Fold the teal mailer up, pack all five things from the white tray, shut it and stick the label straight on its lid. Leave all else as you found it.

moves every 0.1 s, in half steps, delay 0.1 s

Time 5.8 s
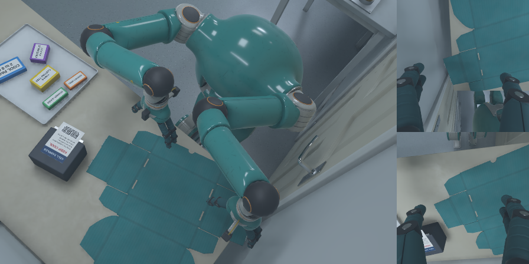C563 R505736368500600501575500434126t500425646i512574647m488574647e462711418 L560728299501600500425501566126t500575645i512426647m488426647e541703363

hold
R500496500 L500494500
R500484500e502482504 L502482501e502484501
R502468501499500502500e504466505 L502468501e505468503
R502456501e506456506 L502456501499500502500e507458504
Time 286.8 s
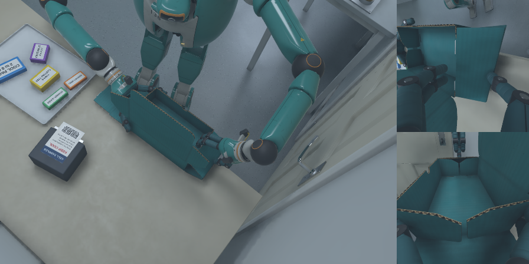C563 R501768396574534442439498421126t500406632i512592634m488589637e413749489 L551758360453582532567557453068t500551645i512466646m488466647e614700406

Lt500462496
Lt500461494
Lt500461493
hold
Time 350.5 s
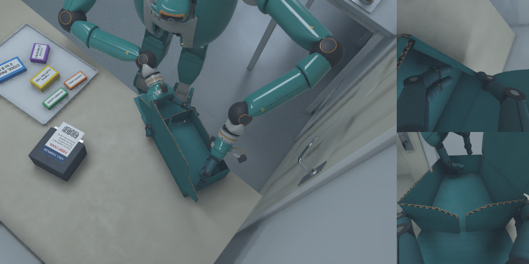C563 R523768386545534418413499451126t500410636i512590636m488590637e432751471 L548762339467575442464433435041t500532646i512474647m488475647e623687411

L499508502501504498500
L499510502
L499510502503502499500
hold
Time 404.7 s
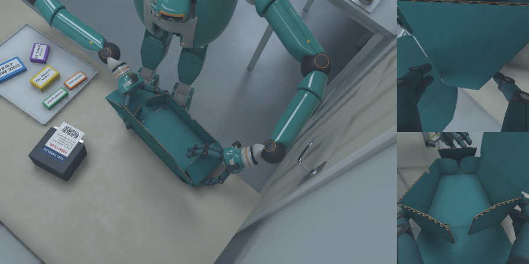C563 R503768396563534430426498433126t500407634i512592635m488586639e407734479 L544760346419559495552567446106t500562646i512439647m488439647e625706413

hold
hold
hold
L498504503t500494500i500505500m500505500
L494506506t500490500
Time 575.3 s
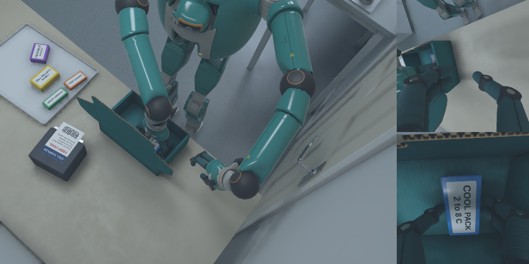C563 R508774370500600500580500440068t500457645i512542647m488541647e485692438 L544752341470585544548553430034t500526646i512475646m488475647e597687380

Rt500499500i500504500
Ri500499500
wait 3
R500498500
R500486500
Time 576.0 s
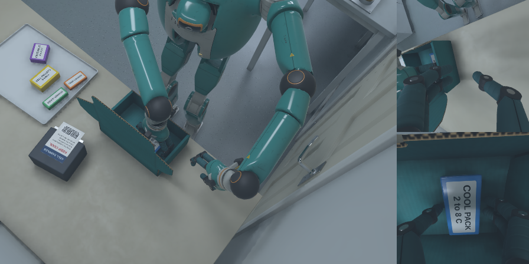C563 R508773370500600500580500440071t500456645i512544647m488543646e485692438 L544752341470585544548553430034t500526646i512475646m488475647e597687380

R500468500
R500438500
R499412502
R489416510e478434510
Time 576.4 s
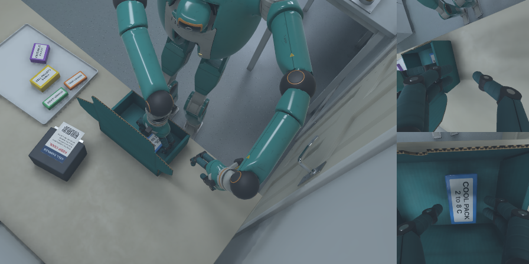C563 R508761370500600500580500440071t500456645i512544647m488543646e482684439 L544752341470585544548553430034t500526646i512475646m488475647e597686380

R475436522e463436515
R452462541e433442525
R432482557e413446538
R421494569e409452545
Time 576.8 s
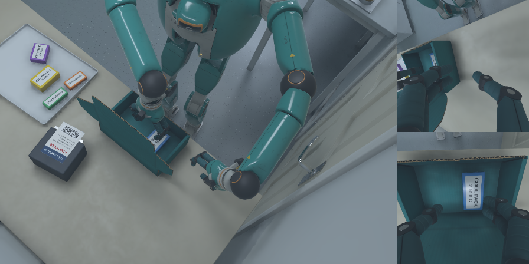C563 R498751379500600499580500440071t500456645i512544647m488543646e469670444 L544752341470585544548553430034t500526646i512475646m488475647e597687380

R418496569e413458550
R420498570e418466553
R421496569e425470557
R419494568e429474562
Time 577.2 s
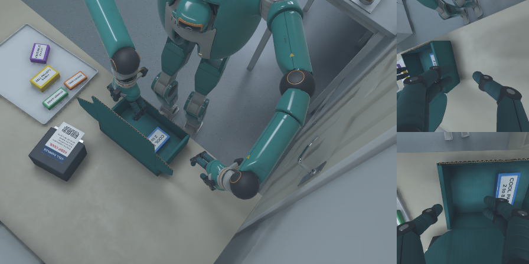C563 R480750394500600499580500440071t500456645i512544647m488543646e450662456 L544752341470585544548553430034t500526646i512475646m488475647e597687380

R417496567e435478564
R414498560502498501500e441486562
R411498554e444496562
R405502545502498501500e447504559
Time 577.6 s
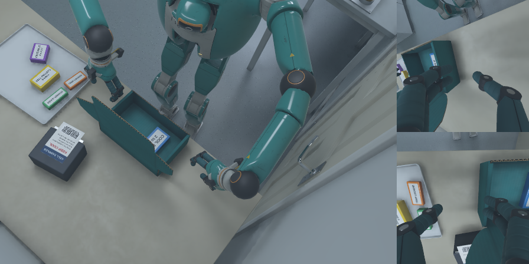C563 R461749408500600499580500440071t500456645i512544647m488543646e436658471 L544752341470585544548553430034t500526646i512475646m488475647e597686380

R400504537e455508555
R399506535503498499500e460512550
R399504532500498500500e465512549
R398506534500498500500e467516546
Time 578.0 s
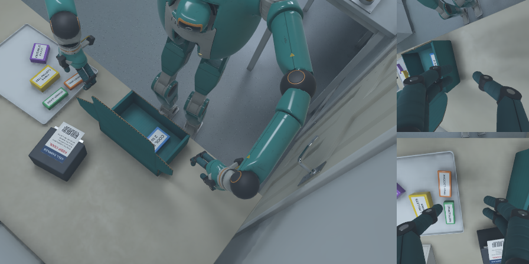C563 R439751415500600500581500442071t500456645i512544647m488543646e427661482 L544752341470585544548553430034t500526646i512475646m488475647e597687380

R399502532e471516543
R399508532502498501500e475518537
R405504529e480516532
R442502518
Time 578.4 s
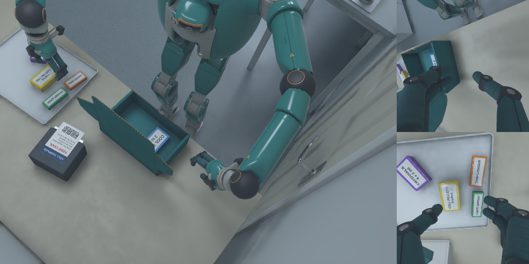C563 R417752422501600500582500443071t500456645i512544647m488543646e421665491 L544752341470585544548553430034t500526646i512475646m488475647e597687380

R482500506
hold
hold
hold
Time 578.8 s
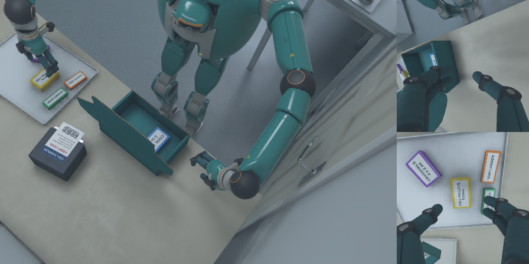C563 R414752423500600500582500443071t500456645i512544647m488543646e421665492 L544752341470585544548553430034t500526646i512475646m488475647e597687380

hold
R499532502500498500500i500499500
R497564501
R496574502500498500500
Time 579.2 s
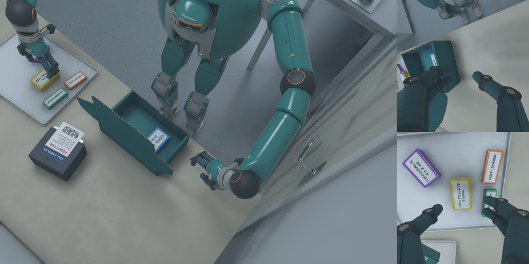C563 R414759423500600500582500443070t500456645i512543647m488543646e420669490 L544752341470585544548553430034t500526646i512475646m488475647e597687380

R497562501e498524485
R499546502
R500532500
R501526498
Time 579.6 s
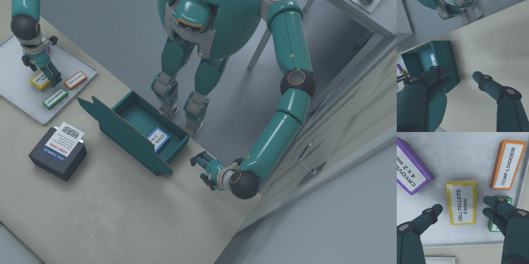C563 R414770423500600500583500444070t500456645i512543647m488543646e420673488 L544752341470585544548553430034t500526646i512475646m488475647e597686380

R500524500
R499516502
R500504500
hold
